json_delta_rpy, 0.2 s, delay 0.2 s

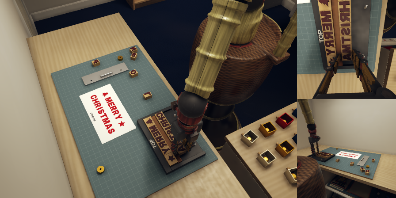R 510 282 53, 0 0 -100, -100 7 -1, 40. Base. Camera 821 562 887, -31 -51 -80, -86 52 0

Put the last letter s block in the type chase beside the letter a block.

{"arm": {"position": {"x": 0.2, "y": -0.2, "z": 10.5}}}
